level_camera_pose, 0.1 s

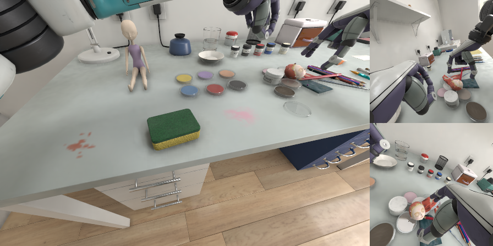R 379 130 379, -22 98 4, 15 0 99, 80, tips 15 0 122, 24 95 122, 6 95 123, -9 32 78, -18 32 70. L 227 84 396, 54 84 -2, -57 34 -75, 0, tips 17 -42 102, 21 -52 100, 7 -32 72, -8 -30 66, -17 -30 58. Camera 209, 0 73 68, 100 0 0
R595532345478598504515500599080t500500500i500500500m500500500r500500500l500500500 L557521349554584498443534425000t500500500i500500500m500500500r500500500l500500500

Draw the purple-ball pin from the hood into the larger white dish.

R597531341491600501514500599080t499499500i500501500r500500499l500501501 Lt500502500i499498501m500499501r500500499l501500502
